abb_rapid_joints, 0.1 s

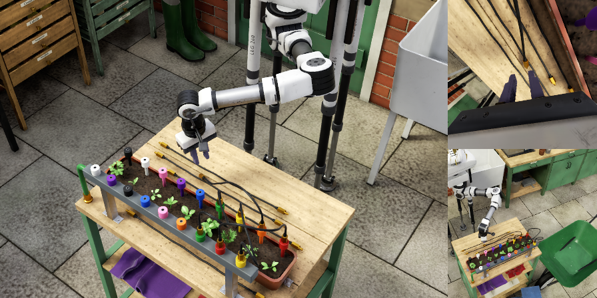R joints -41 106 96 104 74 87 -119, 708 -78 939, -8 8 -99, 84 -53 -11, 25. Torso joints 639. Base. Camera 1743 504 2199, -63 -30 -72, -43 90 -1
MoveAbsJ [-40.7,105.6,96.1,104.2,74.2,86.8,-119.1], vmax, fine, tool0;
g_MoveTo 25.1;
Set_torso [638.7];
Set_base [0.0,0.0,0.0];

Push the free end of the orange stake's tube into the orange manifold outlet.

MoveAbsJ [-33.1,102.6,101.9,95.8,72.9,91.4,-121.9], vmax, fine, tool0;
